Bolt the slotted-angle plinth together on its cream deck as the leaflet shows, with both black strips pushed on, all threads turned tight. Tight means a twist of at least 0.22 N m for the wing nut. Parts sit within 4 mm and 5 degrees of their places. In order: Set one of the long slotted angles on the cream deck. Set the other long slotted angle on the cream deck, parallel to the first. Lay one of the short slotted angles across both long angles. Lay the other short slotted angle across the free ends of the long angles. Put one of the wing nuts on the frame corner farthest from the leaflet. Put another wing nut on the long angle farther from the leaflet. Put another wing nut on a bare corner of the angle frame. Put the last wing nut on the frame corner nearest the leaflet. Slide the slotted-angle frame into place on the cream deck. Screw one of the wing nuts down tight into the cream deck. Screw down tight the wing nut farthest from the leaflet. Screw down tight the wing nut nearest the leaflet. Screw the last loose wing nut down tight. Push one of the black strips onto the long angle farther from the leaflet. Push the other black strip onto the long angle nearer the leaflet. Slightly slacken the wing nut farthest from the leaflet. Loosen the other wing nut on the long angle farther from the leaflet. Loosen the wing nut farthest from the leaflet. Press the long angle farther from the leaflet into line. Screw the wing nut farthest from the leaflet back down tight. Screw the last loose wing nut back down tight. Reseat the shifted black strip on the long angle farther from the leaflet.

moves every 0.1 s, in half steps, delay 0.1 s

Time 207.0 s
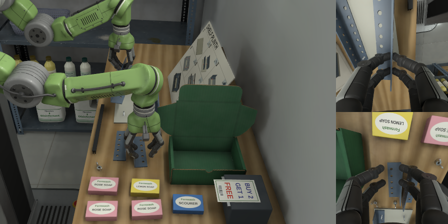C538 R491684436500600500401500485029t518477647i518522647m482522647r482478647e415629435 L462672534500600502400500507000t518505646i518493647m482493646r482505646e390637533

L466544465498484503500
L484540485496494502500
L494524495
Le480464502
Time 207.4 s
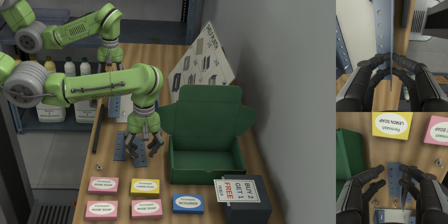C538 R491684436500600500401500485029t518477647i518522647m482522647r482478647e415629435 L455681526499600502400499493000t518505646i518493647m482493646r482505646e384645534

hold
L496496502498500499500
hold
hold
